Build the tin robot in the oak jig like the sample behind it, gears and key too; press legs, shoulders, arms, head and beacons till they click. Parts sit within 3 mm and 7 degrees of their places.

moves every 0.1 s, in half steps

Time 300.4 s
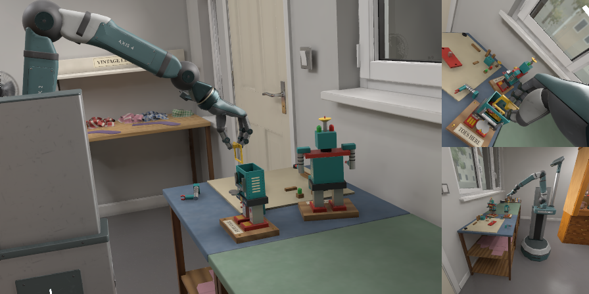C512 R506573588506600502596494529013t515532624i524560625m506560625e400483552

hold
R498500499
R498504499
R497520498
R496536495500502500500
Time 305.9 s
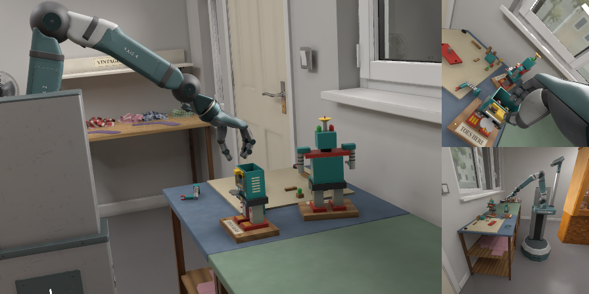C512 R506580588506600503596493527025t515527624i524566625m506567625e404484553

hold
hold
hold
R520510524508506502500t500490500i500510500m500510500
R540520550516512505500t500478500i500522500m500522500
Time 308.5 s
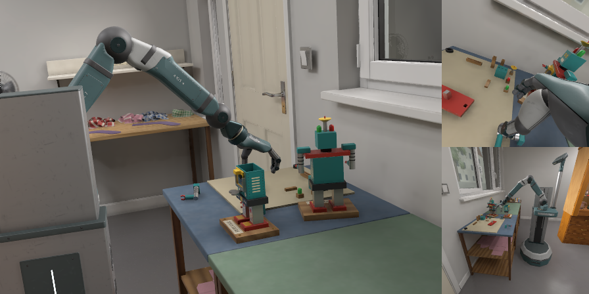C512 R524605635501595530600500498069t515505624i524588625m506589625e431500591

B517500509
B532500519
B544501526
B547501527
R499500497 B540501522
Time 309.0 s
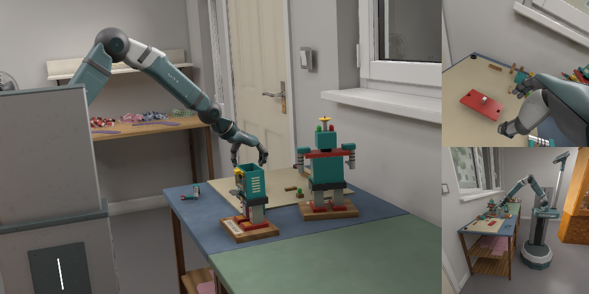C512 R515605661499595531600500505069t515505624i524588625m506589625e425500611

B526500514
hold
hold
hold
hold
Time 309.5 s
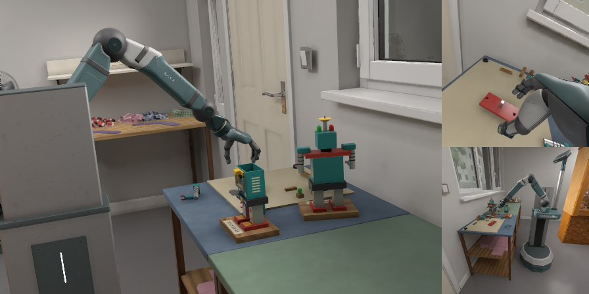C512 R511605670498595531600500507069t515505624i524588625m506589625e422500618

R501500503
hold
hold
hold
R513514509
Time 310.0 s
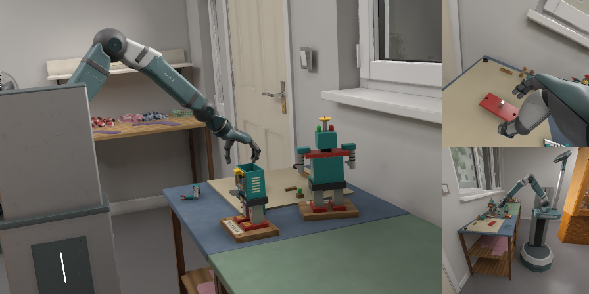C512 R511605670498595531600500507069t515505624i524588625m506589625e422500618

R528528519
R536536525
R538536526
R530530520
R521522515
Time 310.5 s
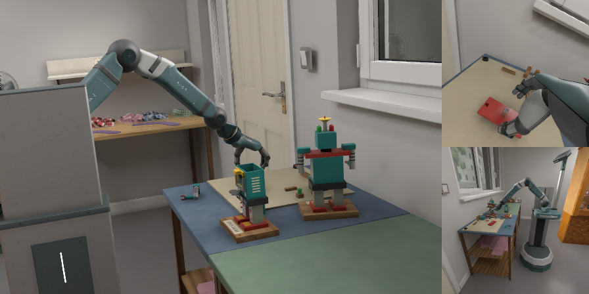C512 R520614676497595531600501508069t515505624i524588625m506589625e431509623

R512510508
hold
R500500500500500500500
hold
R500504500
R498524499
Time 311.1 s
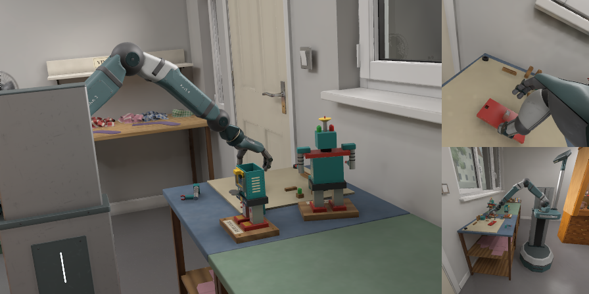C512 R521615677497595531600500508069t515505624i524588625m506589625e433511624

R498546499
R500554500
R500552500499498497500
R498542499
R498530499500500500500
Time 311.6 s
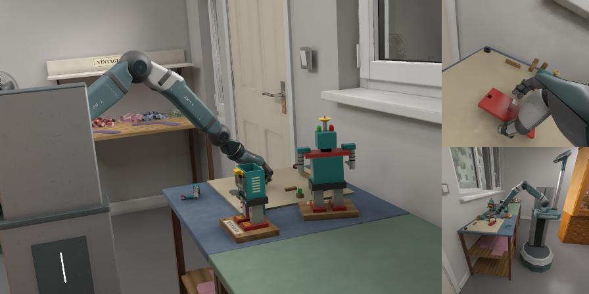C512 R521628677498595531600499509069t515505624i524588625m506589625e437517626

R500514500
hold
hold
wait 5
Rt500507500i500494500m500495500
hold
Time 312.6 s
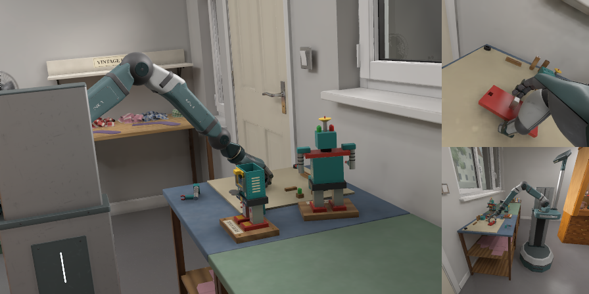C512 R521630677498595531600500508063t515508624i524585625m506586625e438519627

Rt500507500i500494500m500495500
Rt500505500i500495500m500495500
Rt500505500i500495500m500495500
Ri500495500m500495500
Rt500499500i500500501m500495500
Rt500502500i500499500m500499500
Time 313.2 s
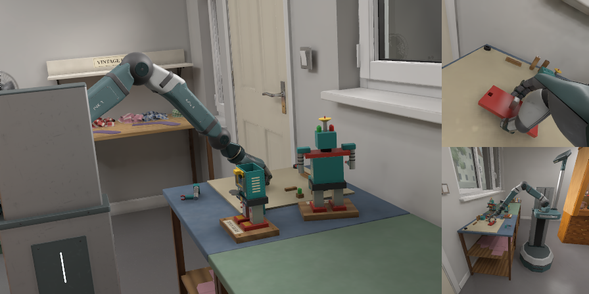C512 R521630677498595531600500508051t515513624i524579625m506579625e438519627

Rt500509500i499497500m500498500
Rt501516498i499493499m500496499
R497488501t501517498i499493499m500494499
R496466499t501516498i500491499m500492498
R483442503500498500500i500490499m500491498
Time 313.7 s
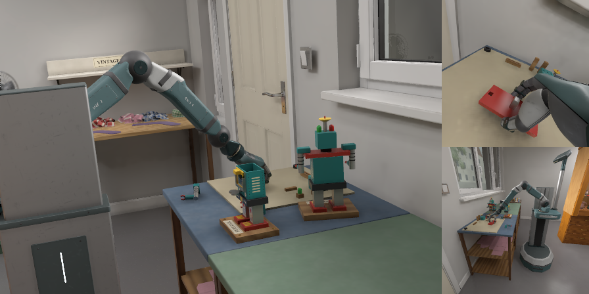C512 R520627677498595531600500508048t515516624i524579625m506579625e437516626

R466426508498494499500
R450420509499492497500i499491499
R444418510499492497500
R440418513498492499500
R439418514498490499500
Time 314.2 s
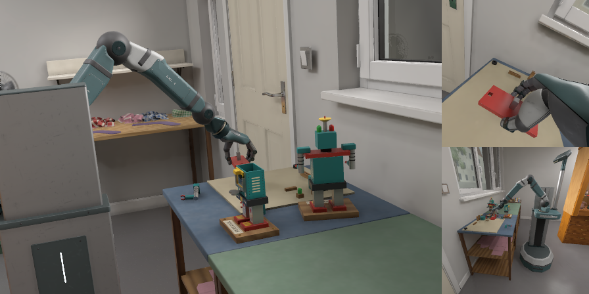C512 R508605679498595530599498515048t515515625i524578625m507578625e422501622

R439418514499490497500
R439418514499490497500
R440420513498490499500
R442422514500490500500
R450432512500492500500
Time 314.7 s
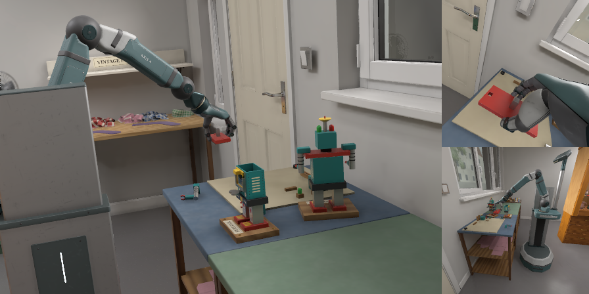C512 R492583682497596530597495524048t515515625i524578625m507578625e404489614

R462450510500494500500
R477470509500496500500
R489488505
hold
hold
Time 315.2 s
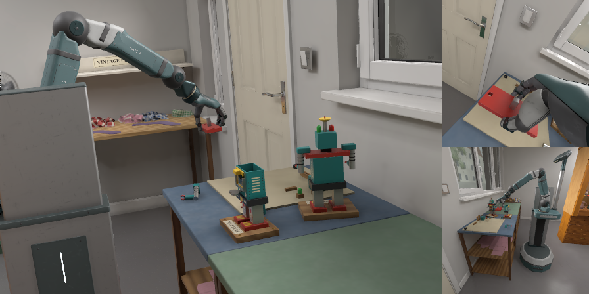C512 R486576683497596529596495527048t515515625i524578625m507578625e398487611

hold
B498500500
B491500500
R501498498 B481500500
B470500498
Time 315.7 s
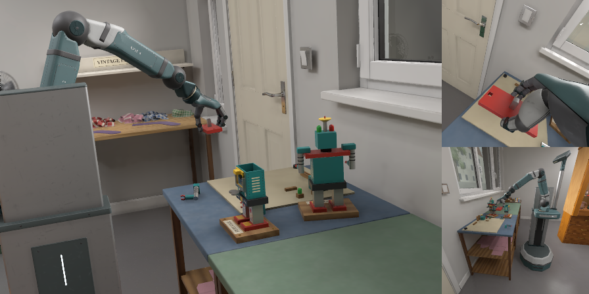C512 R487576679496596529596495528048t515515625i524578625m507578625e399487608

B461500495
B453501495
B447501496
B441501498
B436501499
